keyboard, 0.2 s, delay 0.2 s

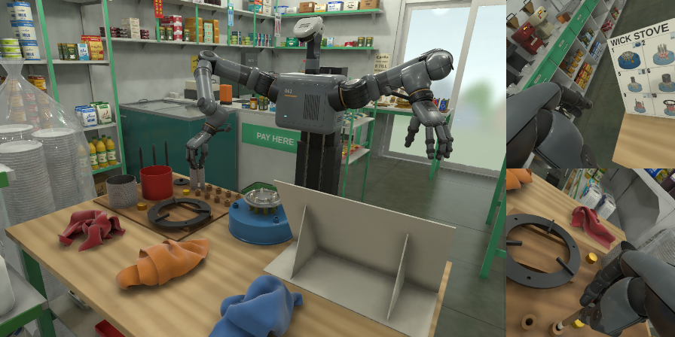R -217 430 1257, 0 100 0, -82 0 -57, 0, tips 17 39 123, 24 55 124, 6 56 124, -13 41 63. L 489 247 901, 0 100 0, -18 0 98, 96, tips 17 13 122, 29 -106 123, 6 -107 125, -18 -107 121. Camera 579, 1 33 94, 100 -2 0

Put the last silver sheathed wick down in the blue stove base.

R> d33 r13 s23 ring 0 1 -2
